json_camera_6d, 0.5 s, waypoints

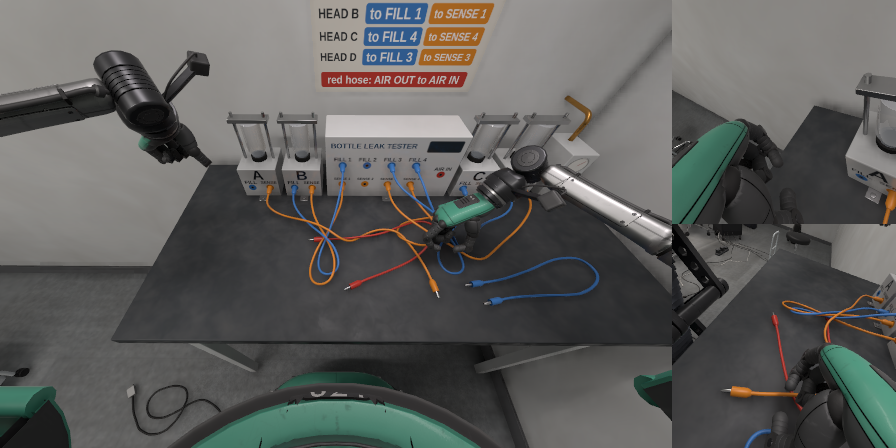R 242 63 511, -2 86 51, -100 -6 6, 14, tips 17 27 106, 17 67 108, 7 44 74, -10 40 66, -22 39 59. L -297 -138 502, 16 44 88, 82 45 -37, 14, tips 17 -27 106, 17 -67 107, 7 -44 74, -10 -40 66, -21 -39 60. Base. Head 0 47. Camera 1351, 0 -63 -78
{"right": {"position": [0.242, 0.063, 0.511], "rotation": [-0.079, 0.508, -0.858, -0.997, -0.059, 0.057], "gripper": 0.014, "thumb": [0.017, 0.027, 0.106], "index": [0.017, 0.067, 0.108], "middle": [0.007, 0.044, 0.074], "ring": [-0.010, 0.040, 0.066], "little": [-0.022, 0.039, 0.059]}, "left": {"position": [-0.297, -0.138, 0.502], "rotation": [0.556, -0.779, 0.290, 0.816, 0.446, -0.368], "gripper": 0.014, "thumb": [0.017, -0.027, 0.106], "index": [0.017, -0.067, 0.107], "middle": [0.007, -0.044, 0.074], "ring": [-0.010, -0.040, 0.066], "little": [-0.021, -0.039, 0.060]}, "base": [0.000, 0.000, 0.000], "head": [0.001, 0.821]}

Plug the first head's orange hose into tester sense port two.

{"right": {"position": [0.219, 0.111, 0.520], "rotation": [0.143, 0.491, -0.860, -0.988, 0.124, -0.093], "gripper": 0.013, "thumb": [0.017, 0.027, 0.106], "index": [0.017, 0.067, 0.108], "middle": [0.007, 0.044, 0.074], "ring": [-0.010, 0.040, 0.066], "little": [-0.021, 0.039, 0.059]}, "left": {"position": [-0.297, -0.138, 0.501], "rotation": [0.556, -0.779, 0.290, 0.816, 0.446, -0.367], "gripper": 0.014, "thumb": [0.017, -0.027, 0.106], "index": [0.017, -0.067, 0.107], "middle": [0.007, -0.044, 0.075], "ring": [-0.010, -0.041, 0.066], "little": [-0.022, -0.039, 0.059]}, "base": [0.000, 0.000, 0.000], "head": [0.001, 0.820]}
